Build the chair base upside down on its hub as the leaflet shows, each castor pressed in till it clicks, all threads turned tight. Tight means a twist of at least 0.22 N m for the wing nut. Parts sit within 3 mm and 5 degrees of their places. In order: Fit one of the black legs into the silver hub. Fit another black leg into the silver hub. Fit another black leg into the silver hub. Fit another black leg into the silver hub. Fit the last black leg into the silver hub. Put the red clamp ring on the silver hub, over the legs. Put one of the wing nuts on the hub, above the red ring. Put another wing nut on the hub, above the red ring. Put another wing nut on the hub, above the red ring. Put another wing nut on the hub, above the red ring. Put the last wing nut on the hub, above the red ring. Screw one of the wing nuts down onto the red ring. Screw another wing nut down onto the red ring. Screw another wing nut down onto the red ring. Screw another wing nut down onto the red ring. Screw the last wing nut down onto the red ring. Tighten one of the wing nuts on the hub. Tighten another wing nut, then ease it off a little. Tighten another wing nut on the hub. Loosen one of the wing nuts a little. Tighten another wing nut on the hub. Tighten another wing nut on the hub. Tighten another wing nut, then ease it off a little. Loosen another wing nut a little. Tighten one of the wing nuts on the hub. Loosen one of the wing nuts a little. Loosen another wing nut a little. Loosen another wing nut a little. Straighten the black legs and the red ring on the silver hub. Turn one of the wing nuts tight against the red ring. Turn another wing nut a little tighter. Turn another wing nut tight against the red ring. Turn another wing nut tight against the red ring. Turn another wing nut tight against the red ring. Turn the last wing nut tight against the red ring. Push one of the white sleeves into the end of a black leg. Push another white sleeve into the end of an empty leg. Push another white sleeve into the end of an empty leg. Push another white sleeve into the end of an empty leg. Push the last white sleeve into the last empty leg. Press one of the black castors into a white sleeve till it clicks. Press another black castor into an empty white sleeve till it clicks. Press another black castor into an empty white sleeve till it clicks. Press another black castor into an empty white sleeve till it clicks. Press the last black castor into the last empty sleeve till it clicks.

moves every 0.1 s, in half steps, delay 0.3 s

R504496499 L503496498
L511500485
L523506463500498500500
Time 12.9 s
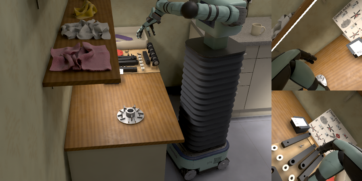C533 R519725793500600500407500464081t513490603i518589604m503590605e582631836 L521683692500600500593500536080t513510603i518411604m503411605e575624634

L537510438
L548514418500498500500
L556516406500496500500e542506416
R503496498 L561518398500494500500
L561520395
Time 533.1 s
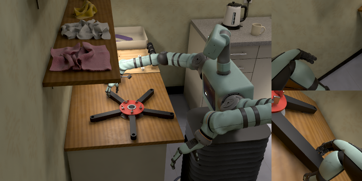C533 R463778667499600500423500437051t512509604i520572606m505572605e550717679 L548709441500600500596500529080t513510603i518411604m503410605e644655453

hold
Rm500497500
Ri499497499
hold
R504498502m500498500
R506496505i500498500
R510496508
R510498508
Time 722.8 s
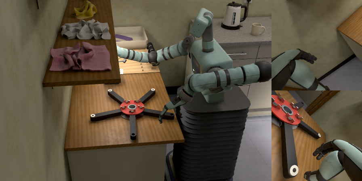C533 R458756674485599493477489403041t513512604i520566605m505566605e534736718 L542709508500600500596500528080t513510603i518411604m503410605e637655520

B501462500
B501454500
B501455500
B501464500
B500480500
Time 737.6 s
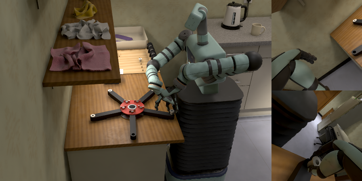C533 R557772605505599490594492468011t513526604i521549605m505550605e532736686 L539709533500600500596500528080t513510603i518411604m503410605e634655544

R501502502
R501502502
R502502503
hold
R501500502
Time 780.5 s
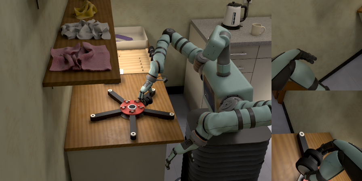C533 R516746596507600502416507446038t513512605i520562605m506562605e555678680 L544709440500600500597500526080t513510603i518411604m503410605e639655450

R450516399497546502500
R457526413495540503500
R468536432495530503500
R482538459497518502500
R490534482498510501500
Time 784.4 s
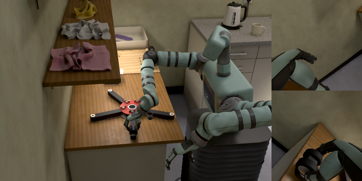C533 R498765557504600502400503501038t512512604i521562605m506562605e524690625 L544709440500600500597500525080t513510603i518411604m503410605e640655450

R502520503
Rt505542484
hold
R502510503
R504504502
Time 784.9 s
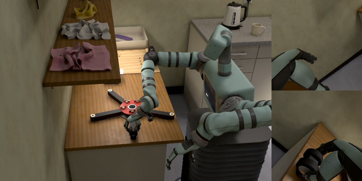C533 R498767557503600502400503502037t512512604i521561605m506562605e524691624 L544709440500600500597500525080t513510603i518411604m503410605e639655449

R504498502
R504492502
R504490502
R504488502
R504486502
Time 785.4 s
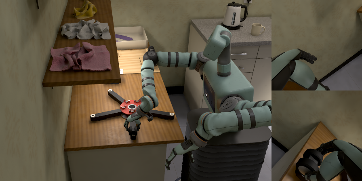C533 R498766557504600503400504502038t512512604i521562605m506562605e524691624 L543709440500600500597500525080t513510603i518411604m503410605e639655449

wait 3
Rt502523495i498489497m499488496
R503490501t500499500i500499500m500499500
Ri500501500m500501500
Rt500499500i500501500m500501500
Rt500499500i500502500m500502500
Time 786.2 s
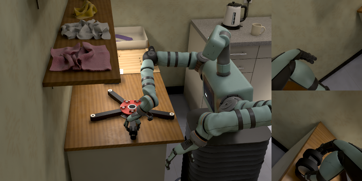C533 R498766557503600503400503502038t512512604i521562605m506563606e524690624 L544709440500600500597500525080t513510603i518411604m503410605e640655450

R502498503t500498500i500502500m500502500
Rt501494500i500508500m500508499
Rt501492500i499512500m499511499
Rt501495500i499508500m499508499
hold
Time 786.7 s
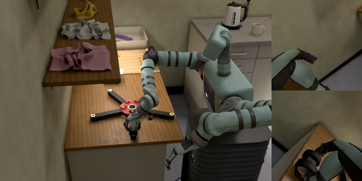C533 R498765557503600503400503502045t512509604i521565605m507566606e524690624 L544709440500600500597500525080t513510603i518411604m503410605e640655449

hold
Rt500501500
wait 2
R501484502
R501468502t500501500i500501500
R504452502i500499500m500499500
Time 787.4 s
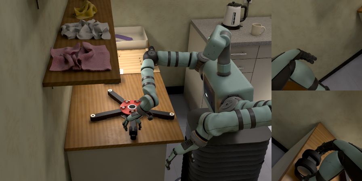C533 R498765557503600503400503502060t513503604i520575606m506576605e524690625 L544709440500600500597500525080t513510603i518411604m503410605e640655449

R503446505
R504460517500502500500
R508480533500506500500
R514492559500512500500
R517496581498516501500
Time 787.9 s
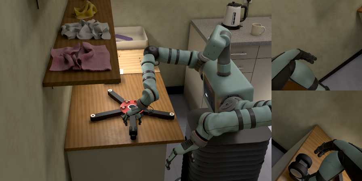C533 R498755558503600502400503502059t513504604i520575606m506575605e525684626 L544709440500600500597500525080t513510603i518411604m503410605e640655449

R520498600498518501500
R525500614500522500500
R525500618500522500500
R525500621500522500500
R525500621500524500500
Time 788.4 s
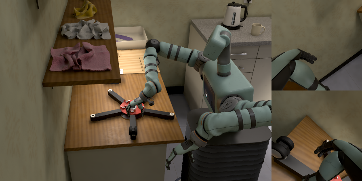C533 R502754575502600501401502513059t513504604i520575606m506575605e528680641 L544709440500600500597500525080t513510603i518411604m503410605e640655449

R525500618500524500500
R525500618500524500500
R525500621500524500500
R525500621500522500500
R525500618500522500500
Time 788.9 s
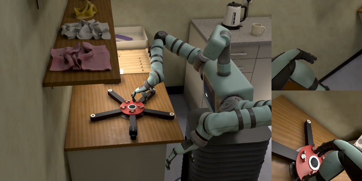C533 R508754608501600499406502534059t513504604i520575606m506575605e542678667 L544709440500600500597500525080t513510603i518411604m503410605e639655449

R525500618501524502500
R525500618501524502500
R524498617500522500500
R524498617501522502500
R524500617501524502500
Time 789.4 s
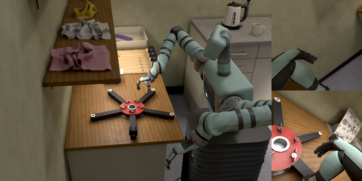C533 R515755644500600497417501556059t513504604i520575606m506575605e568678687 L544709440500600500597500525080t513510603i518411604m503410605e639655449

R524498617501524502500
R524498617501522502500e571498505
R526498616501522502500e562502501
R526498616501522502500
R524498617501522502500
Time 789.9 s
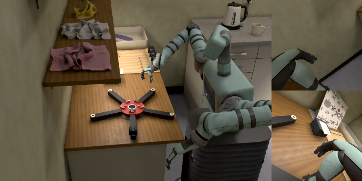C533 R522755677498600497431501573059t513504604i520575606m506575605e594675694 L544709440500600500597500525080t513510603i518411604m503410605e639655449

R524498617501522502500
R526500616499524503500
R525498614501524502500e506506501
R524498617501522502500
R523498615501522502500
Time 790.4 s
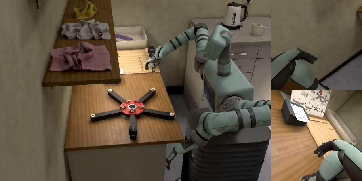C533 R528755706497600497446500584059t513504604i520575606m506575605e607675693 L544709440500600500597500525080t513510603i518411604m503410605e639655449

R523498615502524503500
R523498615502524503500
R524498612501522502500
R522498603503520501500
R519498591503518501500
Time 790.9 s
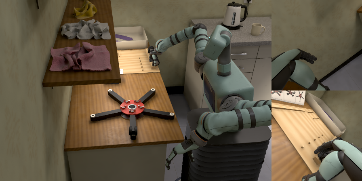C533 R535756742494600498468500595059t513504604i520575606m506575605e605675694 L544709440500600500597500525080t513510603i518411604m503410605e639655449

R514498570503514501500
R507498549503510501500
R504500524503506501500
R502500506
hold
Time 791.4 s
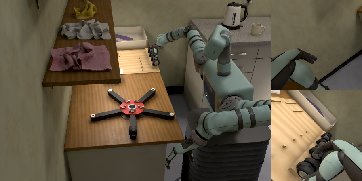C533 R540756767493600499484499599059t513504604i520575606m506575605e592679694 L544709441500600500597500525080t513510603i518411604m503410605e639655449

R501496497
hold
R501498497
R502510496499502503500
R505520497499504503500
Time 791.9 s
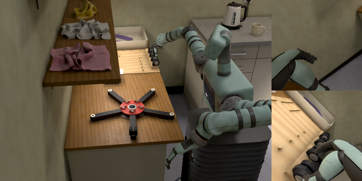C533 R540757769493600501486498599059t513504604i520575606m506575605e589680694 L544709440500600500597500525080t513510603i518411604m503410605e639655449

R503526498501506502500
R502528496
R503526498500502500500
R502522499
R502516499
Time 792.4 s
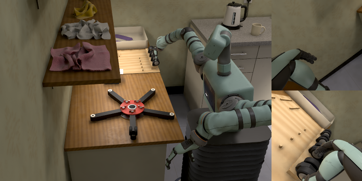C533 R540761769491600501489498599059t513504604i520575606m506575605e587681694 L544709440500600500597500525080t513510603i518411604m503410605e639655449

R502510499
R502502499
hold
hold
R502498499t500504500i500498500m500497500
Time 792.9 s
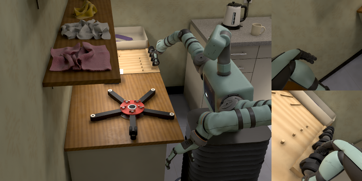C533 R541768769492600501490498599059t513504604i520575606m506575605e583684694 L544709441500600500597500525080t513510603i518411604m503410605e639655449

Rt500506500i500496500m500495500
Ri500496500m500495500
Rt500505500i500496500m500495500
Rt500505500i500496500m500495500
Ri500495500m500495500
Rt500504500i500495500m500495500
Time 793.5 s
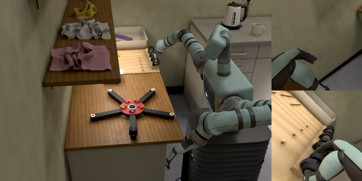C533 R541768769492600501490498599049t513509604i520571606m506570605e583685694 L544709441500600500597500525080t513510603i518411604m503410605e639655449

Rt500499500i500495500m500501500
Rt500504500i500498500m500498500
Rt501515498i499494499m500493499
Rt502525494i499489498m499488497
Rt502527493i499487497m499487496
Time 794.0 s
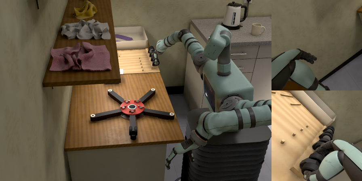C533 R541768769492600501490498599042t513511604i520565606m506567605e583685694 L544709441500600500597500525080t513510603i518411604m503410605e639655449

Rt502528493i499485497m499486496
R503492498
R503488498
R502484499t502528492
R502480499
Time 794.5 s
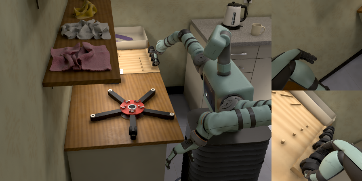C533 R541768769492600501490498599038t513514604i520565605m505565605e583685694 L544709441500600500597500525080t513510603i518411604m503410605e639655449

R502472499
R502466499
R502466499
R503472498
R503482498
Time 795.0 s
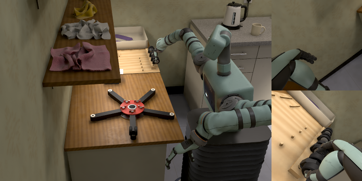C533 R541764769492600501490498599038t513514605i520565605m505565605e585683694 L544709441500600500597500525080t513510603i518411604m503410605e639655449

hold
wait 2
R502496499
R502486496
R500466490500498500500
R501454473500492500500
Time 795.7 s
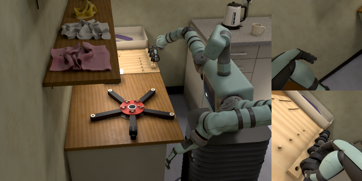C533 R541759769492600501490498599038t513514605i520565605m505565605e588680694 L544709441500600500597500525080t513510603i518411604m503410605e639655449

R500454447499486498500
R496462423499480498500e563470493
R494476402499474498500e561472490
R492488389498470497500e558478489
R492494386498470497500e549484490
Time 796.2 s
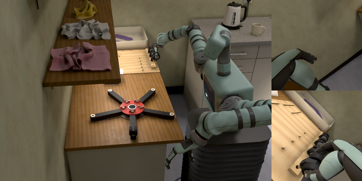C533 R540751763492600500484498599038t513514605i520565605m505565605e598676694 L544709441500600500597500525080t513510603i518411604m503410605e639655449

R492498386498470497500e539488490
R494498385497470495500e532492490
R494498385497470495500e526494492
R492498386498468497500e520494494
R491498385498468497500e512496497
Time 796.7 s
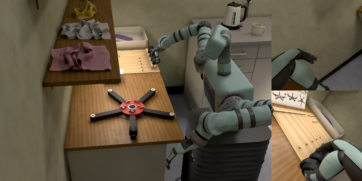C533 R538749734495600499458499591038t513514605i520565605m505565605e612670691 L544709440500600500597500525080t513510603i518411604m503410605e639655449

R494498385497470495500e506500498
R494500385497470495500
R494506388498470497500
R494516400498474497500
R495532419498478497500
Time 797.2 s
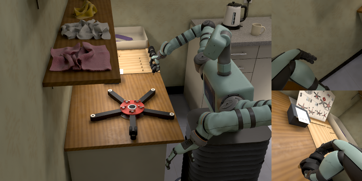C533 R535748703500600498434501575038t513514605i520565605m505565605e617669690 L544709440500600500597500525080t513510603i518411604m503410605e639655449

R498542443499484498500
R500540471499492498500t501528492m500486496
R503528491
R503510498
hold
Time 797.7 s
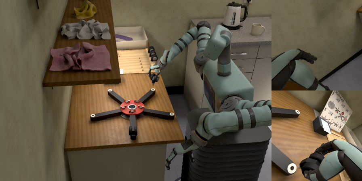C533 R533754679502600499420503559038t513514605i520565605m505565605e609671692 L544709440500600500597500525080t513510603i518411604m503410605e639655449

hold
hold
R502498499
hold
R502496499500502500500
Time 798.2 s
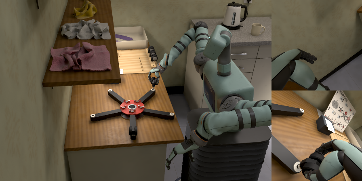C533 R534759677503600498419504558038t512514604i520565605m506565605e606672692 L544709440500600500597500525080t513510603i518411604m503410605e639655449

R502496499503504501500
R500500500503504501500
R500502500
hold
hold
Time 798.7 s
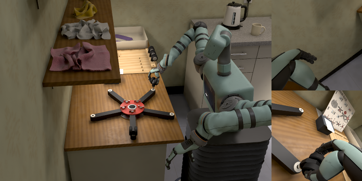C533 R533760677503600499420503559038t512514604i520565605m506565605e605672693 L544709440500600500597500525080t513510603i518411604m503410605e639655449

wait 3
R503498498
Rt503528492
R502496499
hold
hold
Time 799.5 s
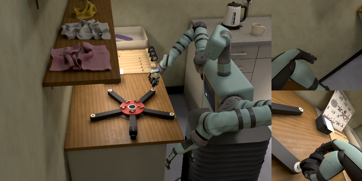C533 R533760677503600499420503560038t512514604i520565605m506565605e604672693 L544709440500600500597500525080t513510603i518411604m503410605e639655449

R502498499499500498500t504532489i498483496m499484495
Rt505540484i497478495m499480493
R500502500t505541483i497478494m499479493
R501504502i498477494
R503506501m500479492
R502506499t504541482
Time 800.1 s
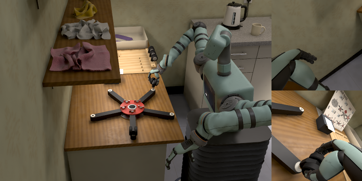C533 R533760677504600499420504560038t513515604i520565605m505565605e604672693 L544709440500600500597500525080t513510603i518411604m503410605e639655449

hold
hold
hold
R503502501501498502500
R504508499501494502500
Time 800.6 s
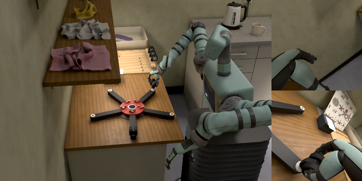C533 R533762677504600499420504560038t513515604i520565605m506565605e602673693 L544709440500600500597500525080t513510603i518411604m503410605e639655449

R503512498
R502514499
R501516502
R503514501
R503518501
